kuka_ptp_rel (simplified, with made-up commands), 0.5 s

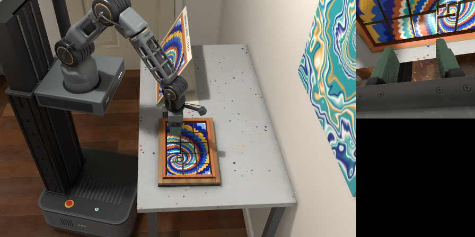R joints 18 35 106 1 38 -33, 486 -136 958, 1 1 -100, 23 -97 -1, 59. Torso joints 587. Base. Camera 687 -1105 2007, -14 69 -71, 98 21 1

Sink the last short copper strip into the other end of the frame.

PTP_REL {A1 8.66, A2 0.63, A3 -5.32, A4 -0.30, A5 4.61, A6 -8.45}
